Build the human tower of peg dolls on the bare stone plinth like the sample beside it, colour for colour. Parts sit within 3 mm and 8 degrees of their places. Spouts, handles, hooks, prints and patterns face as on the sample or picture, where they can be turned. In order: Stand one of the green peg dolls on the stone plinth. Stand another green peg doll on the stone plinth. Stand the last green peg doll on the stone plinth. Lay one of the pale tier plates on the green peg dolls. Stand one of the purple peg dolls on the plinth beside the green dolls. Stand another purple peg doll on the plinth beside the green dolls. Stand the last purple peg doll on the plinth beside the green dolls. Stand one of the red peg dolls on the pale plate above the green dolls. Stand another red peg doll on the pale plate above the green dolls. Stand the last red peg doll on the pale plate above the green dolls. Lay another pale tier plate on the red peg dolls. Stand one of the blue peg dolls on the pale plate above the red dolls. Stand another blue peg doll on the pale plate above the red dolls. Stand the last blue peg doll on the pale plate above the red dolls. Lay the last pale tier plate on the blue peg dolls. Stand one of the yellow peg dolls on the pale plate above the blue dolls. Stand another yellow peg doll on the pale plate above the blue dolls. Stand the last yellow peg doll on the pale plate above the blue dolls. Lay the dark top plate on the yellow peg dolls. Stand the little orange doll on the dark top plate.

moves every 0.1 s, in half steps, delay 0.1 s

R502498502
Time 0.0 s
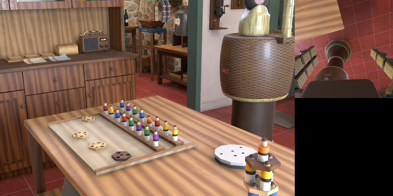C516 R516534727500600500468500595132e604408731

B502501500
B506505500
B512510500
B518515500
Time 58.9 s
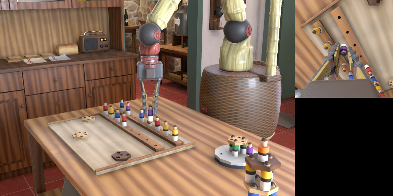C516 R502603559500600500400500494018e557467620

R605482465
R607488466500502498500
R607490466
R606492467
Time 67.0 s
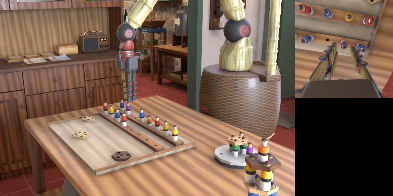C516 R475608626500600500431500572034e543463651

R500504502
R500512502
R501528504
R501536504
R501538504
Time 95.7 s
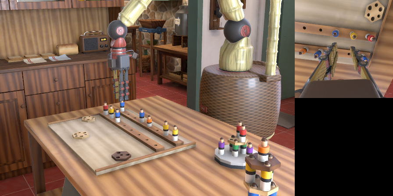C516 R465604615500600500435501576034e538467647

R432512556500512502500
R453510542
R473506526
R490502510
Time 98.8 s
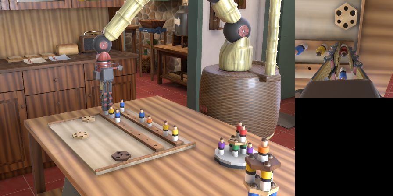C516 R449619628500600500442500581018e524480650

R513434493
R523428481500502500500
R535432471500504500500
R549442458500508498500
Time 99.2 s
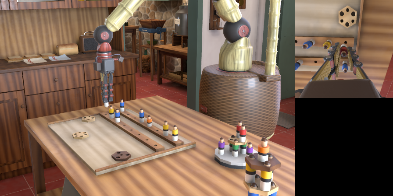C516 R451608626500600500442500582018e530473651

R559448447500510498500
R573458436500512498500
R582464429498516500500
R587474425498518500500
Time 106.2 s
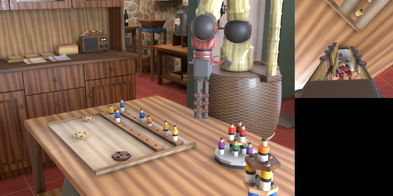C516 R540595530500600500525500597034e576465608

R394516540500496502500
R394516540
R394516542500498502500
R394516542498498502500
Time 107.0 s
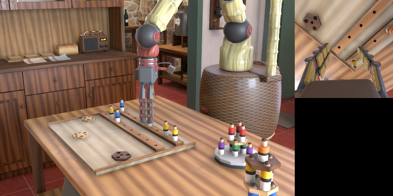C516 R496603546500600500521500598074e552474612

R396516541500498502500
R396516541500498502500
R394518542498496502500
R394516542
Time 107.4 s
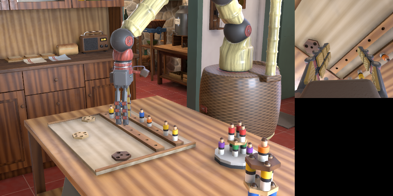C516 R474608554501600500519500598074e540483614

R394516542500498502500
R396518541500498502500
R396520539
R402518538498498502500
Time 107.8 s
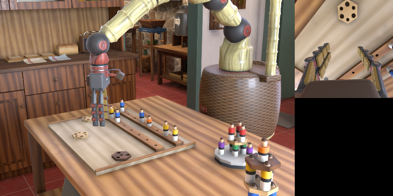C516 R451612562501600500517500598074e527494617

R415518533
R436516527500498502500
R461512518
R482506510
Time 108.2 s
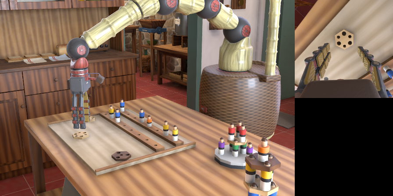C516 R433617569501600500516500599074e517508620

R495500505
hold
R502494502
hold
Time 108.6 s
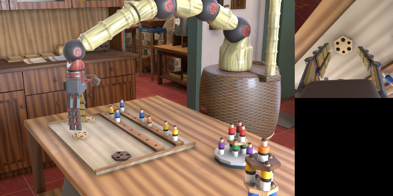C516 R430618570500600500516500599074e515511621

hold
R502506502
R504518501
R504534501
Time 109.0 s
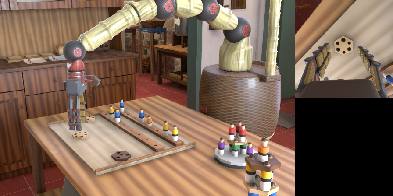C516 R430619569500600500516500599074e515511620

R502538502500500500460
R502534502500500500460
R502520502498500500460
R503506504
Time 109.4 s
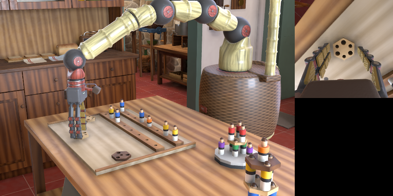C516 R430627569500600501516499599074e514516620

R503500505
R503496504500500500460
R502496502500500500460
R502496502500500500490
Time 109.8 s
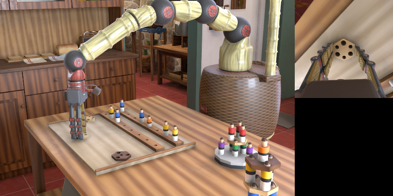C516 R430627569500600500516500599058e514517620

R503496504500500500490
R503496504500500500490
hold
hold
R503486504
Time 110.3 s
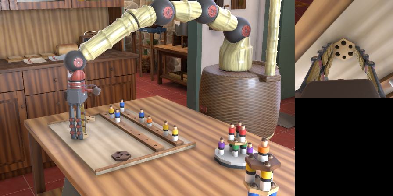C516 R430627569500600500516500599057e514517620

R505474503
R514458499
R529452494
R552448484
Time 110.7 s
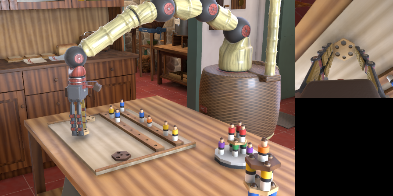C516 R432622569500600500516500599057e515513620

R575452477500498500500
R592458471
R602464469502496500500
R606470467502496498500
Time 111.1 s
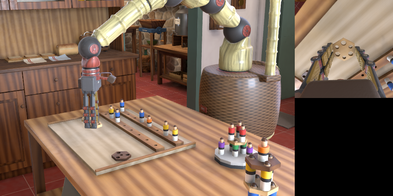C516 R448614563499600500515500599057e524498618

R607472466500496498500
R607476466500496498500
R607476466500494498500
R607478466
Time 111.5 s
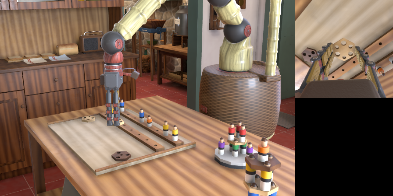C516 R469609556499600500512500599057e536485615

R606478467500496498500
R606480467500494498500
R605478465500494500500
R607478466500496500500
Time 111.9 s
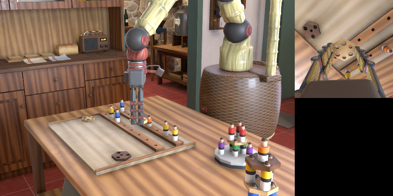C516 R491606548499600500508500600057e548477613

R607478466500496498500
R606478467500494498500
R606478467500494498500
R606478467500494498500
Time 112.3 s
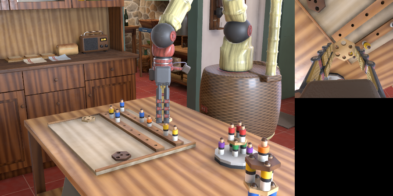C516 R513602541499600500504500600057e561471611

R606478467
R607478466500496498500
R607478466500496498500
R607478466500494498500
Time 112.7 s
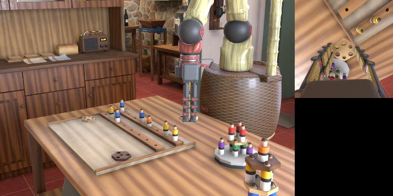C516 R535598533499600500501500600057e572466609

R606480467
R605480465500496500500
R604482467500496500500
R594484469500496498500
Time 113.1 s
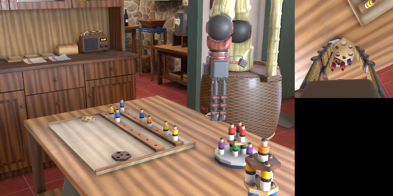C516 R557595526499600501498499600057e583464607

R579488476
R554494483
R533498491
R514500499
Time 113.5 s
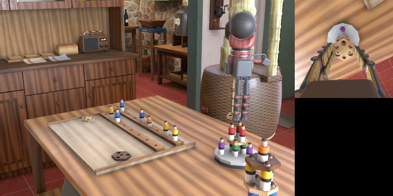C516 R571594521499600501496499600057e590464605

hold
hold
hold
R502504502
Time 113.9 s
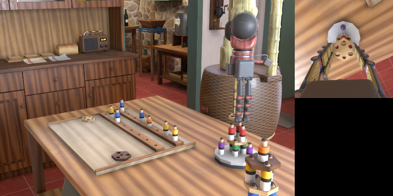C516 R572594521500600501496499600057e591464605

R502512502498500500500
R503520504
R501518504
R501516504
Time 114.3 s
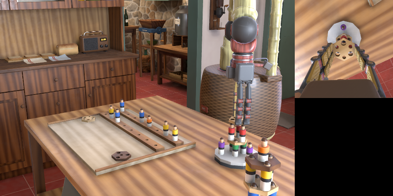C516 R572597521500600500496500600057e591465604

R500514502
R502514502
R502510502
R500504502
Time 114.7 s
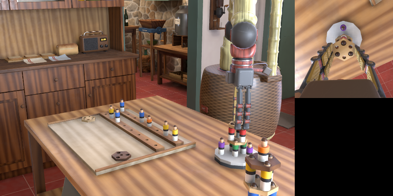C516 R572601520500600500497500600057e590467602

hold
R501496504
hold
hold
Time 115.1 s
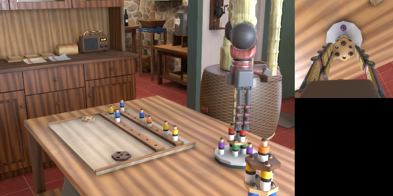C516 R572602520500600500497500600057e590467602

R503496504500500500511
hold
hold
R501498504
hold
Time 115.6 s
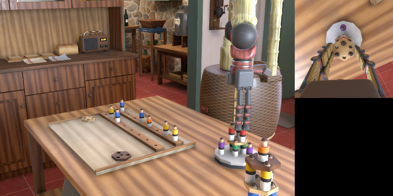C516 R572602521500600500497500600058e590467602

hold
R500494502
R500484502
R500474502500500500466
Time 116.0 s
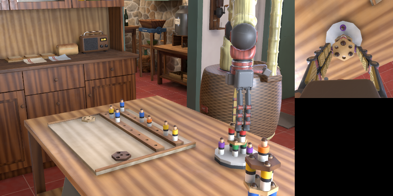C516 R572602521500600500496500600068e590467602

R495462507
R487456517
R466460535500498500500
R448474555
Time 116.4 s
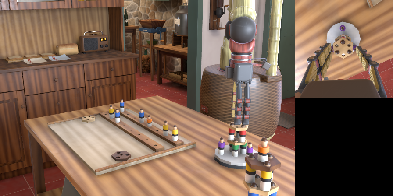C516 R571596522500600500496500600065e590464605

R433488571500496500500
R424496576
R420502581500496502500
R420508581500496502500
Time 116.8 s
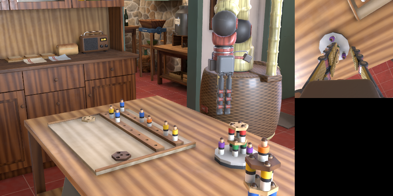C516 R558593534500600499494501600034e585459614

R422510581500496502500
R422512581502496502500
R421512583502494502500
R420512581500494502500
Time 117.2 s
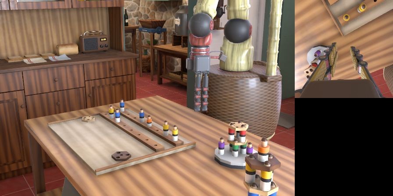C516 R541595551500600499491501600034e578457621

R420512581500496502500
R422514581502496502500
R422514581502494502500
R422514581
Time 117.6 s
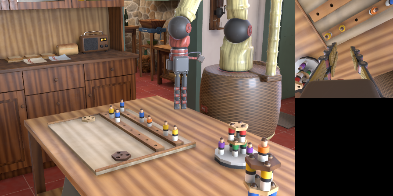C516 R525599567500600499488501599034e570457628

R420514581500496502500
R420514581500496502500
R420516581500496502500
R424516578502496502500
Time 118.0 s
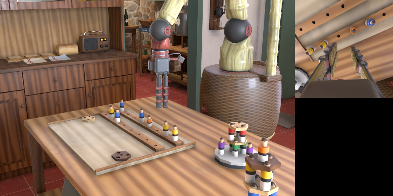C516 R508602583500600499485501599034e562458634

R433516571502496502500
R442514558
R461512540
R476510525
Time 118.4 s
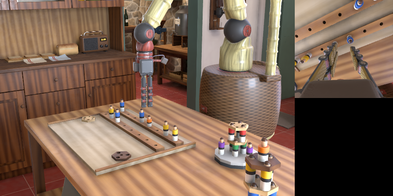C516 R494606597501600500482501598034e553461639

R492504512
hold
R500496502
hold
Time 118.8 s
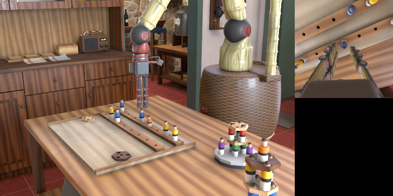C516 R491608601500600500482500598034e551462639

hold
hold
R502504502
R502512502
R501528504
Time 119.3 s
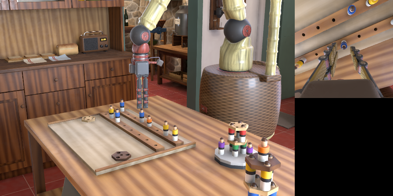C516 R490609601500600500482500598034e551462639

R499536504
R501538504
R503532504498500500466
R503522504
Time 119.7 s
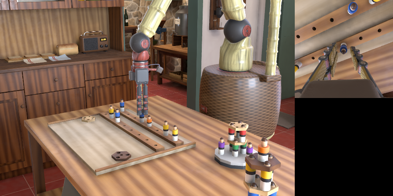C516 R490616601500600500482500598034e547466637

R503514504
R500506502
hold
hold
